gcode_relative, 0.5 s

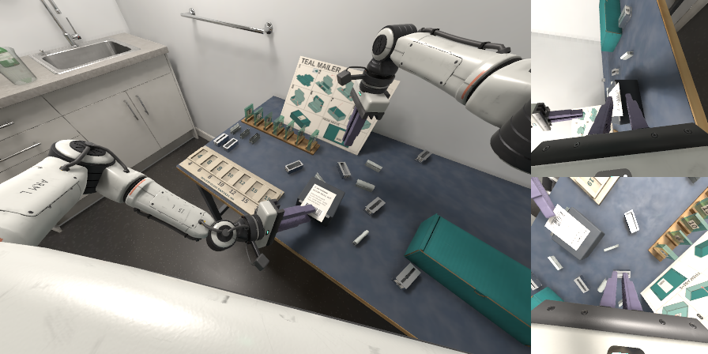R 638 -153 182, 0 0 -100, 99 15 0, 12. L 402 -58 79, 55 -77 -33, -35 15 -93, 30. Base. Head 12 52. Camera 143 16 561, 60 13 -79, 21 -98 0

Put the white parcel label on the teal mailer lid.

T2 G91 G1 X2.5 Y-3.1 Z-0.4 A0.0 B0.0 C0.0 S0.0
